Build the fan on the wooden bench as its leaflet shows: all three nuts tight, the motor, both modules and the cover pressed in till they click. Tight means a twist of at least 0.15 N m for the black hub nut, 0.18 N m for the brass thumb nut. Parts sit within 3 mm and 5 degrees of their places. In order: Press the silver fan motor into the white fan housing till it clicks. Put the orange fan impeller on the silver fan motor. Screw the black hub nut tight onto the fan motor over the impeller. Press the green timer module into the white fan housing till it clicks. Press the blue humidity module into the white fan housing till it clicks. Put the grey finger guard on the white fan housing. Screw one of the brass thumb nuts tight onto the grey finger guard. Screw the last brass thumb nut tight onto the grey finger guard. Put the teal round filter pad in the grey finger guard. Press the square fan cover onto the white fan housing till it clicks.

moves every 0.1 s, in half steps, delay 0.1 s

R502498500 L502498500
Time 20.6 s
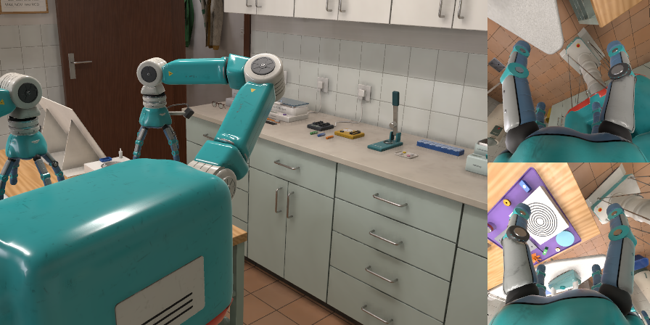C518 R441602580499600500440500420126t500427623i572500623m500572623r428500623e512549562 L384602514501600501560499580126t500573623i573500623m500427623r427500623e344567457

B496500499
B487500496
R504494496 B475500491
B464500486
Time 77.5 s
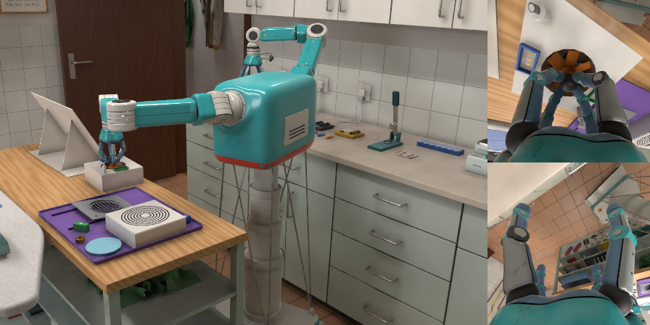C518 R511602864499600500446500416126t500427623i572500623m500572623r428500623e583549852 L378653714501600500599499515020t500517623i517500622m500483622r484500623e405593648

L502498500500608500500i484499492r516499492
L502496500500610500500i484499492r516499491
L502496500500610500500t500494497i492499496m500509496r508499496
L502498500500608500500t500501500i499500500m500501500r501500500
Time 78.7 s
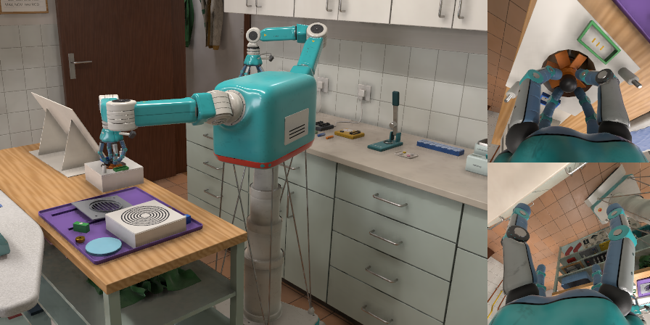C518 R511602864499600500446500416126t500427623i572500623m500572623r428500623e583549852 L378653714500600500551500414031t500522623i522500623m500478623r478500623e405594648

L502494500500400500500r499500500
L502496500500390500500
L500496500500390500500e500496500
L500496500498392500500
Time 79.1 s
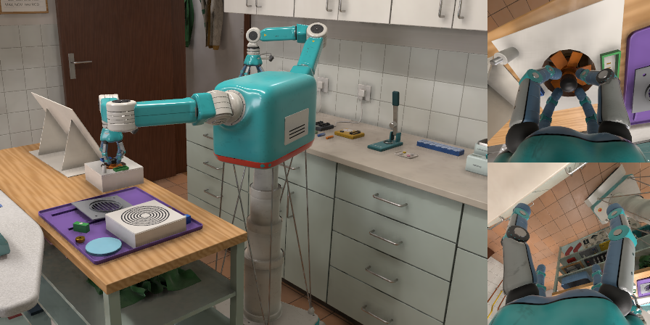C518 R511602864499600500446500416126t500427623i572500623m500572623r428500623e583549852 L378653715501600501598500480033t500523623i523500623m500477623r477500623e405594648

L500496500498392502500
L502496500500390502500
L502494498500390500500
L500496498500390500500e500492498
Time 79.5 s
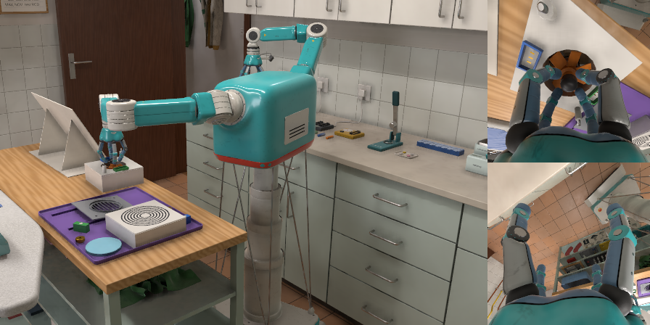C518 R511602864499600500446500416126t500427623i572500623m500572623r428500623e583549852 L378652715500600500581500559033t500523623i523500623m500477623r477500623e405594648

L500498500500390502500
L502496500500390502500
L502494500500392500500
L502496498500392500500
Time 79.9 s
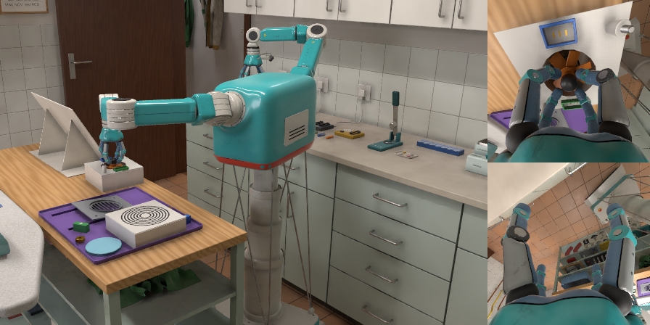C518 R511602864499600500446500416126t500427623i572500623m500572623r428500623e583550852 L378652715500600500510500599033t500523623i523500623m500477623r477500623e405593648

L502498500500390500500
L500498500500390500500
L500496500500390502500
L502496500498390502500
